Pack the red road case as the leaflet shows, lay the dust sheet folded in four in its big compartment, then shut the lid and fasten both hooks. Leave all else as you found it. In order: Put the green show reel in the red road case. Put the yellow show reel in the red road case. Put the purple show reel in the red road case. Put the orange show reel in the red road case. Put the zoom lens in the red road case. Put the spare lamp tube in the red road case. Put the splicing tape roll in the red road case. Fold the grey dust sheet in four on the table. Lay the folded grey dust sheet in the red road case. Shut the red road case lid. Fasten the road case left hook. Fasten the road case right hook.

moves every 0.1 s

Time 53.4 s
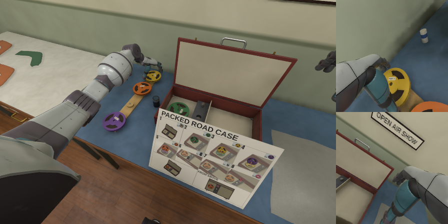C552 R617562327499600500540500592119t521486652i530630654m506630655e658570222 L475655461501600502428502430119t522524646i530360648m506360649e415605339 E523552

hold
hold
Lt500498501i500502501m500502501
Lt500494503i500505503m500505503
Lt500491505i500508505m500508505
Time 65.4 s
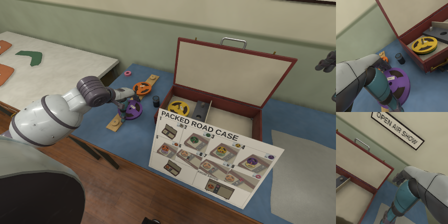C552 R617561327499600500540500592119t521486652i530630654m506630655e658570222 L456636365499600502462502408119t521514652i530371654m505373654e353607273 E523552

L548490510500505499500e524510546
L549491510500505499500e538527539
L553492511500506499500i498526505m501516501e545530538
L556492512500506499500
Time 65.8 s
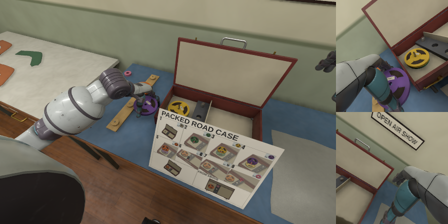C552 R617561327499600500540500592119t521486652i530630654m506630655e659571223 L477632370500600502455501411119t521514652i530371654m505373654e367614291 E523552

L556494511500506499500
L556496510500506499500
L556497511500506499500
L556499511500506499500
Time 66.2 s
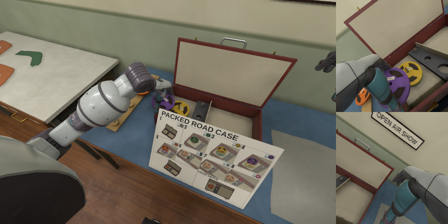C552 R617562327499600500540500592119t521486652i530630654m506630655e659570222 L500631374500600501448501415119t521514652i530371654m505373654e387623306 E523552

L555501510500506500500
L549505509501505500500
L539509507501504499500
L524509504
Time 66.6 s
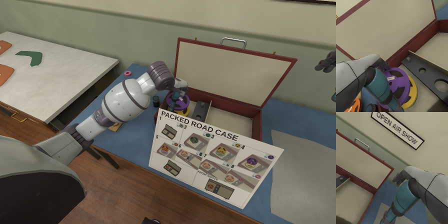C552 R617562327499600500540500592119t521486652i530630654m506630655e658570222 L518634377500600501443501418119t521514652i530371654m505373654e405627314 E523552

L509504501501501499500
hold
hold
hold
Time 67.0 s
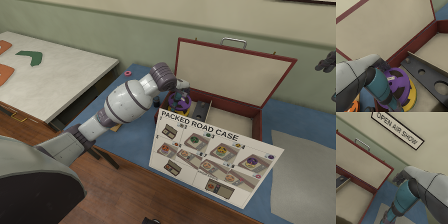C552 R617562328499600500540500592119t521486652i530630654m506630655e659570222 L520634377501600502442502418119t521514652i530371654m505373654e408628314 E523552

hold
L500504500497500498500
L499508500495500497500
L499513500
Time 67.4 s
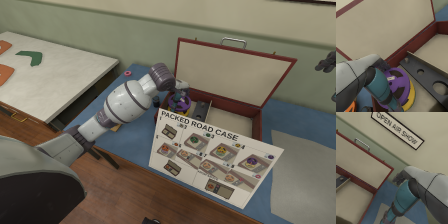C552 R617562327499600500540500592119t521486652i530630654m506630655e658570222 L519637377503600497442500418119t521514652i530371654m505373654e407629313 E523552

L500515500
L500518500
L500519500
L500520500i498525505
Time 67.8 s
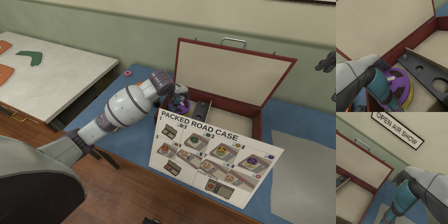C552 R617562327499600500540500592119t521486652i530630654m506630655e658571222 L519644377504600497442500418119t521515652i530371654m505374654e406630310 E523552

L500519500
L500513500
hold
hold
hold
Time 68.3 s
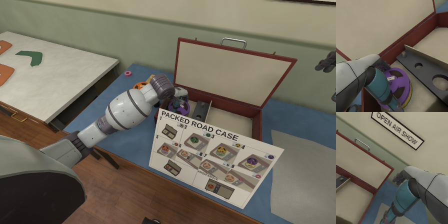C552 R617562328499600500540500592119t521486652i530630654m506630655e659570222 L519648377504600497442500418119t522514652i529371654m505373654e405632308 E523552

Lt500479505i499512504m501508501
Lt501500500i500501500m500501500
Lt500501500i500499500m500499500
L500500500500499500500
L500500500t500499500i500499499m500499500
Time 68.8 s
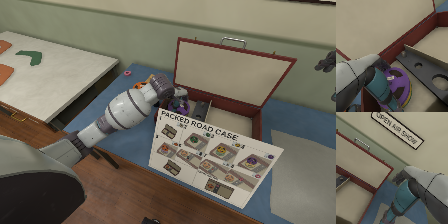C552 R617562328499600500540500592119t521486652i530630654m506630655e659570222 L519648377504600497442500418119t522518651i530369653m505372654e405632308 E523552

Lt500500499i500499499m500499500
Lt500505497i500494496m500495498
L500499500500499500500t500508494i500491494m501488494
L500494500t499509493i500492495
